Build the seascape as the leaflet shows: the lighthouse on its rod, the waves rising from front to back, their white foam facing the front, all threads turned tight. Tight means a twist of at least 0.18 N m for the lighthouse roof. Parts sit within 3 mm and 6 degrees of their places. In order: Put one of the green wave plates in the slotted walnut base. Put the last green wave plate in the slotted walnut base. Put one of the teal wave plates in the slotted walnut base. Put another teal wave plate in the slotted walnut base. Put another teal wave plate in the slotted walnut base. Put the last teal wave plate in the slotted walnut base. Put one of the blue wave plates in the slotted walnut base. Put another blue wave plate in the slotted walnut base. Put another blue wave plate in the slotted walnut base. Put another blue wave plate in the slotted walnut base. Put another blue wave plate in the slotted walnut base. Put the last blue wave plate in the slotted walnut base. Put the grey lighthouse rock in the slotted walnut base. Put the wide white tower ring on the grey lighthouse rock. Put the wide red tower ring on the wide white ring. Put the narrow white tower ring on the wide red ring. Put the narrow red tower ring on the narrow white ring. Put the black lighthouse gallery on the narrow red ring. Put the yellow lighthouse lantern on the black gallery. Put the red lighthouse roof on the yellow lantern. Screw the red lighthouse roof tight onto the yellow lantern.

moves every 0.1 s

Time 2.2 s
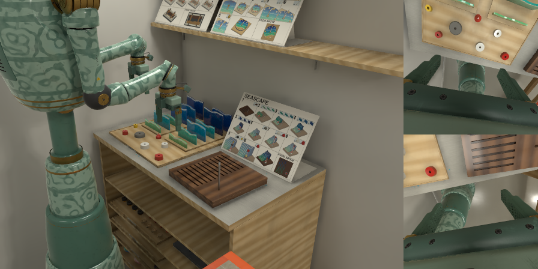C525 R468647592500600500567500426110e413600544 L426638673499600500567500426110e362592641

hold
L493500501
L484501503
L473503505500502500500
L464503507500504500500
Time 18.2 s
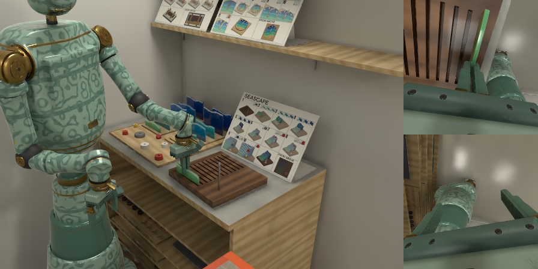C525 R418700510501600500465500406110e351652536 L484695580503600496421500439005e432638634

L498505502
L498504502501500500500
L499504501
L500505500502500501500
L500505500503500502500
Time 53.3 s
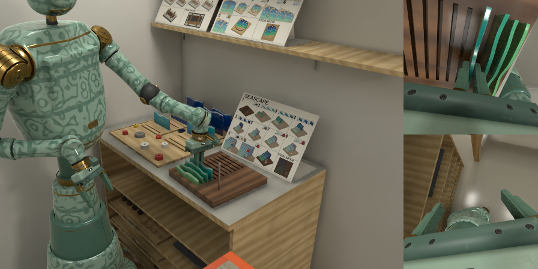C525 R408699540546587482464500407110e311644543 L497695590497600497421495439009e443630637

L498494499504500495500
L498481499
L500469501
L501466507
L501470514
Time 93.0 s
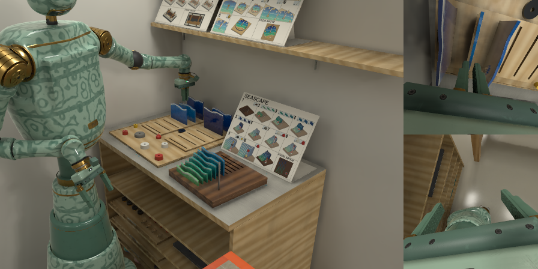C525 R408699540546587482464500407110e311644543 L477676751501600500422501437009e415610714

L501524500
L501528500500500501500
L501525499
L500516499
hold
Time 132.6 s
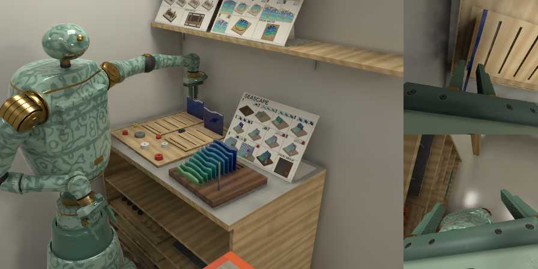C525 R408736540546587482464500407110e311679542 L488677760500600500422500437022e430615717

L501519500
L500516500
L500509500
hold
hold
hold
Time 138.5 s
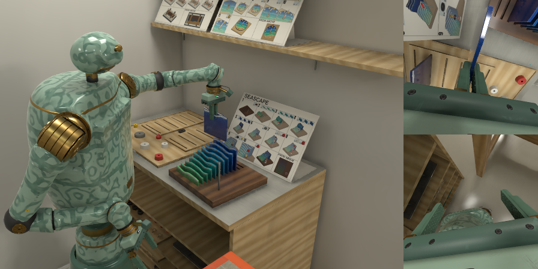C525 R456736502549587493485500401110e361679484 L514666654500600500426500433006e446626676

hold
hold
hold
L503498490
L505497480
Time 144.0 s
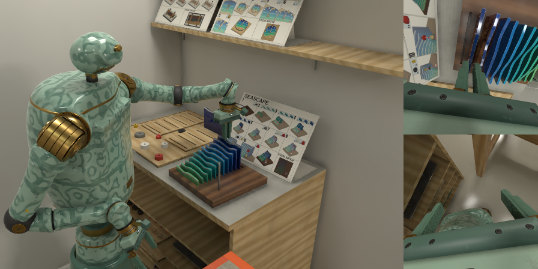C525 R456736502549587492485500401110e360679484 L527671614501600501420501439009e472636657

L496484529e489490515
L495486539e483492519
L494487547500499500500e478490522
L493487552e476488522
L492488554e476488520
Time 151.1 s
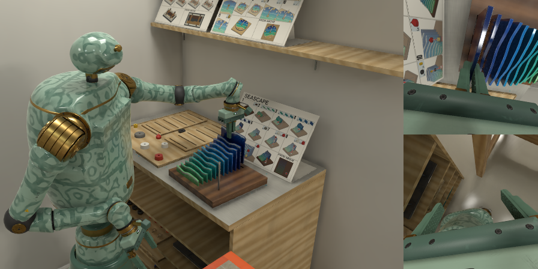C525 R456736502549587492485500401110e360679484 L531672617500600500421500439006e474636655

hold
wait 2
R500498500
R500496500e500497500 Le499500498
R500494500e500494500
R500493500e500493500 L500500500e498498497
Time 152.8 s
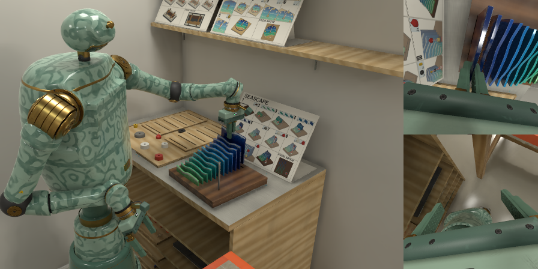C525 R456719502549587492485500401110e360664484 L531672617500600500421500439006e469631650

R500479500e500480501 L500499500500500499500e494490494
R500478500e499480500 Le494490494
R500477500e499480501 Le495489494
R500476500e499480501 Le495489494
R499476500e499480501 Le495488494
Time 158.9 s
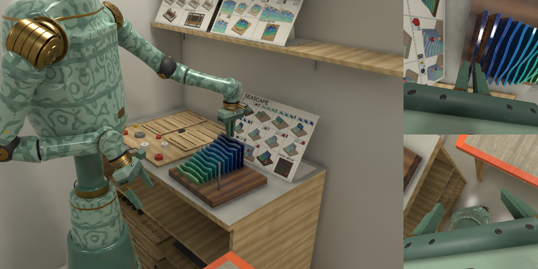C525 R456671502549587492485500401110e360617485 L530670617501600501421501439009e463599634

L485484510
L476494516500502501500
L468498522501503502500
L461500527502503503500
L457501530503504503500
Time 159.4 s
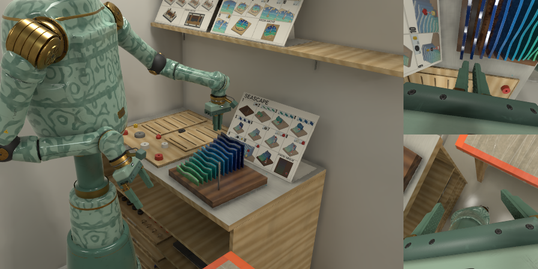C525 R456671502549587493485500401110e360617485 L515667628499600504418501442009e451599649

L455502531504505503500
L455503531505506504500
L455504532505506504500
L455505532505506503500
L455505532505506503500
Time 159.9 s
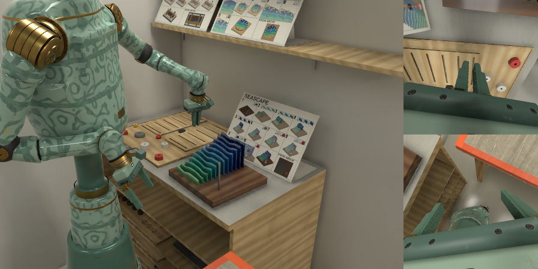C525 R456671502549587492485500401110e360617485 L491669644495599513412502452009e435591666

L455505531505506504500
L455505532505506504500
L455505532505506503500
L456505532506506503500
L456505531506506503500
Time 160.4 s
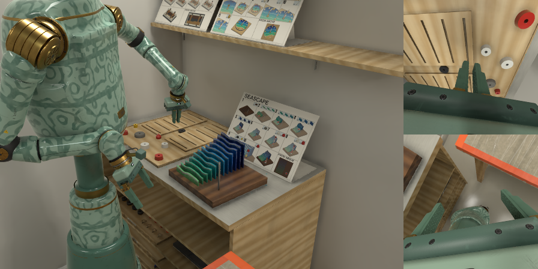C525 R456671502549587492485500401110e360617485 L467671661491597524407501462009e424575677

L456505531506506503500
L456505531506506503500
L456506531506506502500
L456507531506506502500
L456509530506506502500
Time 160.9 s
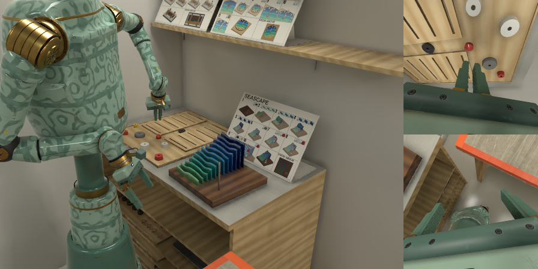C525 R456671502549587492485500401110e360617485 L446674675491594534404501472009e423561682

L457513529505506502500
L459519528505506501500
L462524525505505501500
L467526522505504501500
L472526518504503501500
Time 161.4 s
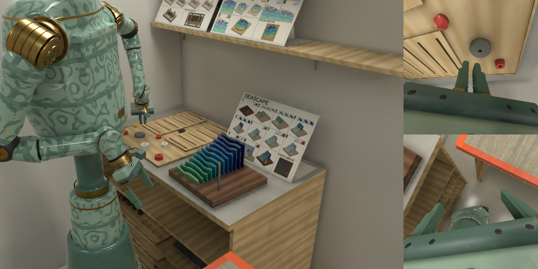C525 R456671502549587492485500401110e360617485 L423687690492590544402500482009e416566681

L481524512502502500500
L488520507501501500500
L495512503
R500500500
hold
hold
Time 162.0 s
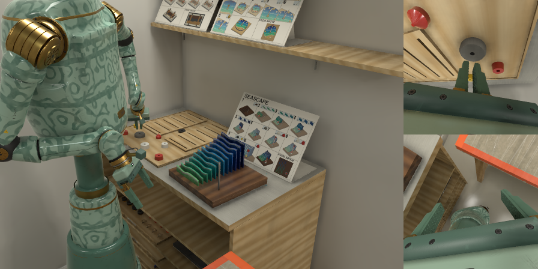C525 R456671502549587492485500401110e360617485 L419694693493589545401500484009e411574679

hold
hold
L501500500
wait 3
L500499500500500500540
L500499500500500500540
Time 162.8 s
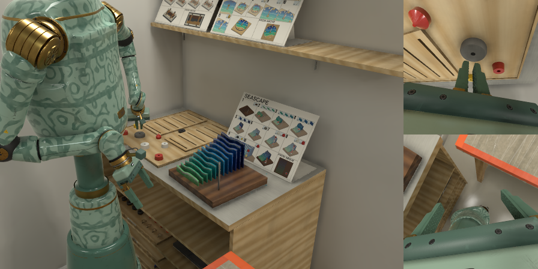C525 R456671502549587492485500401110e360617485 L419694693493589545401500484018e411574679

L500500500500500500540
L500500499500500500519
hold
hold
L500505500
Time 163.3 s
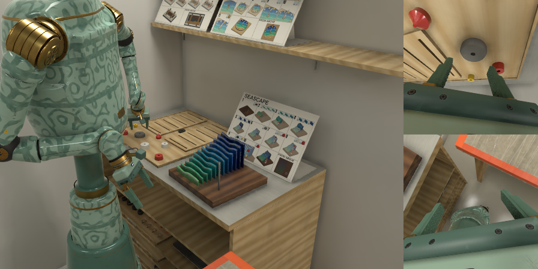C525 R456671502549587492485500401110e360617485 L419694693493589545401500484067e411574679

L500515500
L499520500
L499518500
L500512500
L501508499
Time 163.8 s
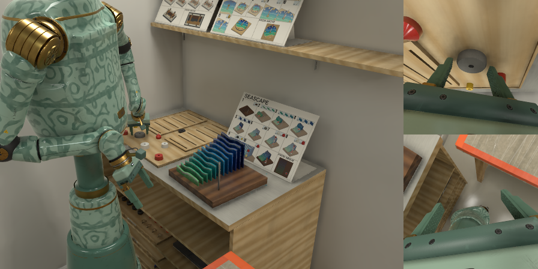C525 R456671502549587492485500401110e360617485 L419701693493589545401500484067e408583675

L500505499
hold
hold
hold
L500500500500500500460
L500500500500500500460
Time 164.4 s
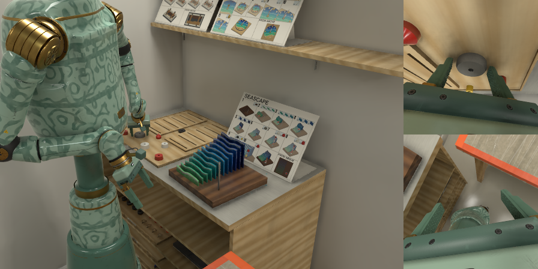C525 R456671502549587492485500401110e360617485 L419703693493589545401500484067e408584674

L500500500500500500460
L500499500500500500490
L500499500500500500490
L500500500500500500490
L500500500
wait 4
L500495500
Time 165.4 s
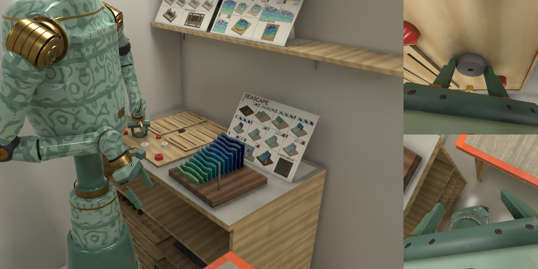C525 R456671502549587492485500401110e360617485 L419703693493589545401500484055e408584674

L501490499
L504486493
L509484486500501500500
L517483477500504500500
L523483469500507500500
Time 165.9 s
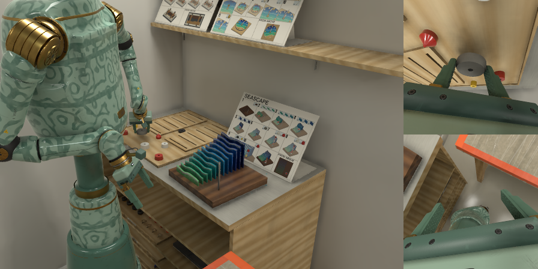C525 R456671502549587492485500401110e360617485 L424695686495589545401500488055e410578677

L527484462500510500500
L530484459500512500500
L531484457500514500500
L532485456500515500500
L533486456500516500500
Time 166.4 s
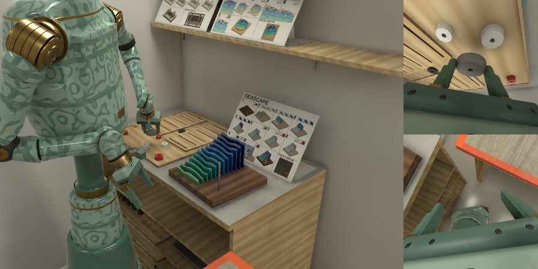C525 R456671502549587492485500401110e360617485 L441687664505589545401500512055e413580676

L533486456500516500500
L533486456500516499500
L533487456500517499500
L534487457500518500500
L535487457500518500500
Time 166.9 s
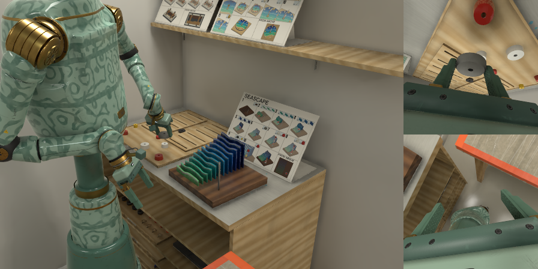C525 R456671502549587492485500401110e360617485 L459680641519589541409500542055e416590670

L536488457500518500500
L535488457500518499500
L534488456500518499500
L532488455500518500500
L532488454500518500500
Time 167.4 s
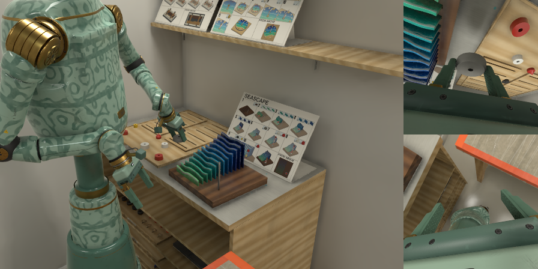C525 R456671502549587492485500401110e360617485 L476674620530589534426499567055e425602660

L531488454499517500500
L531488453499517500500
L530488454500517499500
L530487454500517499500
L530488453499517500500
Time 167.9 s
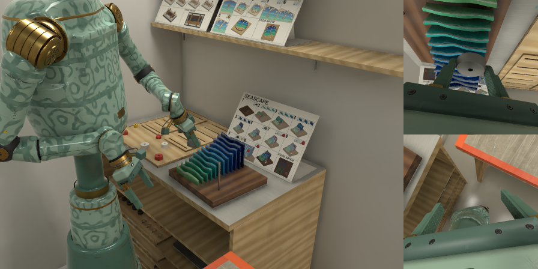C525 R456671502549587492485500401110e360617485 L494668593540589522453499588055e437609645

L530488453499516500500
L530489453500515500500
L530489453500515500500
L530490454499514499500
L527492457499512499500
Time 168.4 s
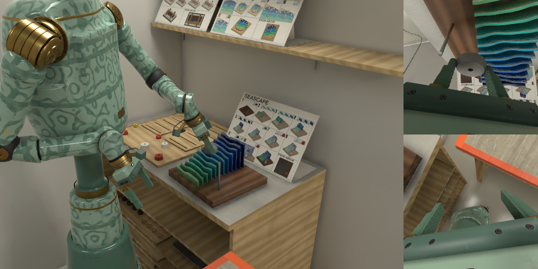C525 R456671502549587492485500401110e360617485 L511663568544589510479500598055e452610628

L524494461499510500500
L519499470500506500500
L514503479500503500500
L507503489
hold
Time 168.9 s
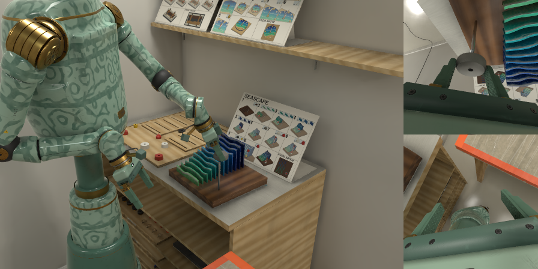C525 R456671502549587492485500401110e360617485 L518663556545589506487499599055e460608616

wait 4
L499500500
hold
L499500500
hold
hold
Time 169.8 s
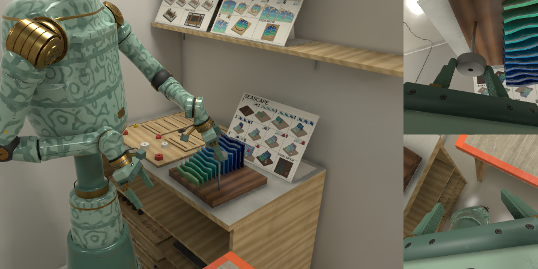C525 R456671502549587492485500401110e360617485 L518663556545589506487500599055e460608616

L499501500
L498502499
L498504499
L498505499
L498505499
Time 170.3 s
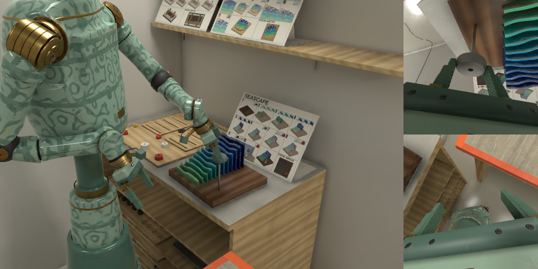C525 R456671502549587492485500401110e360617485 L517665556545589506487500599055e459608616

L499504499
L499504500
L500505500
L500505500
L500505500
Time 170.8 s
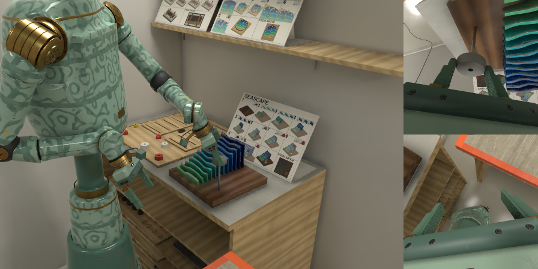C525 R456671502549587492485500401110e360617485 L517668555545589506487500599055e459609615

L499505500
L499505500
L500504500
L500505500
hold
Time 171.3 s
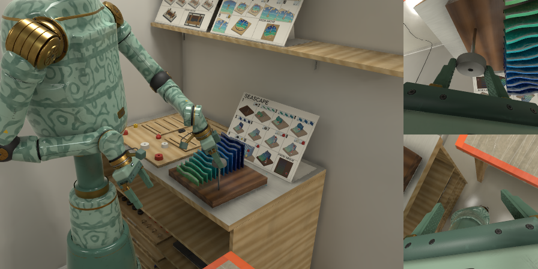C525 R456671502549587492485500401110e360617485 L517670555545589506487500599055e459609614

L500503500
hold
hold
hold
hold
L500512500
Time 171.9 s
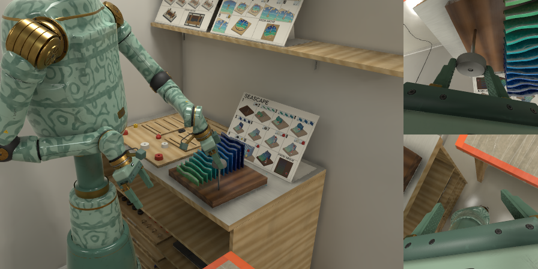C525 R456671502549587492485500401110e360617485 L517671555545589506487500599055e459609614

L500526500
L499535500
L499538500
L500537500
L500533500
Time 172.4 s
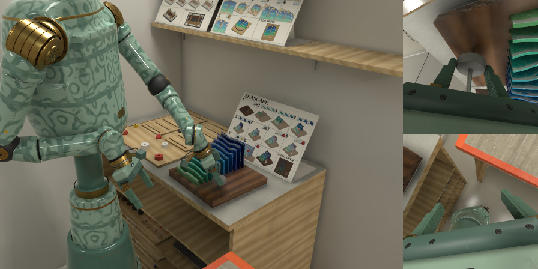C525 R456671502549587492485500401110e360617485 L517688555545589507487499599055e457611608

L499524500
L499515500
L500510500
L500507500
L500503500
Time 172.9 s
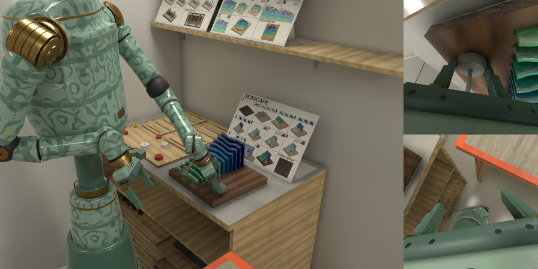C525 R456671502549587492485500401110e360617485 L517698556545589506487500599055e457611602

hold
hold
hold
L500500500500500500513
hold
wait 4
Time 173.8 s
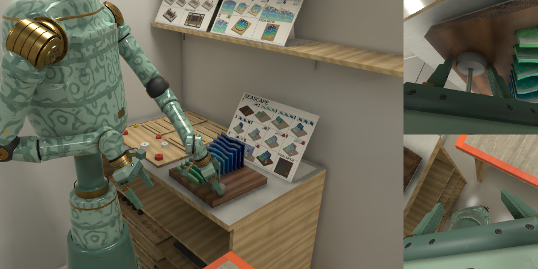C525 R456671502549587492485500401110e360617485 L517698555545589506487500599068e457611602

L500489500
L499478501
L494470502
L488469503500499500500
L479471508500496500500
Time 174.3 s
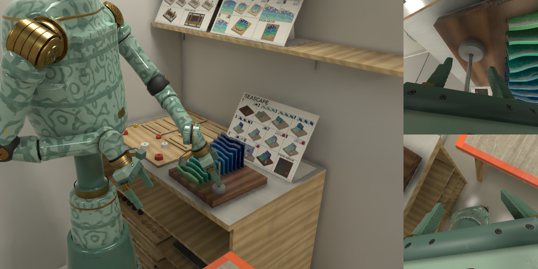C525 R456671502549587492485500401110e360617485 L515686556545589506487500599068e456611610

L472475515500493500500
L466480525500491500500
L464484534500489500500
L465490541500488500500
L467494545500487500500
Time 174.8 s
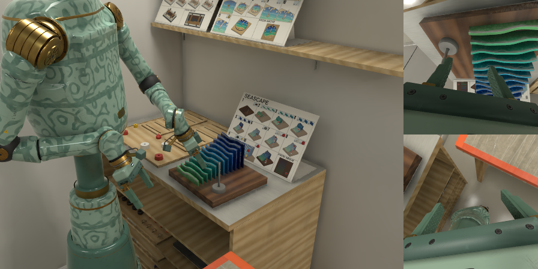C525 R456671502549587493485500401110e360617485 L498676570544589513471501596068e444615627

L468496546500487501500
L469498547501487501500
L469500547501486500500
L469501548501486500500
L469502548500486501500
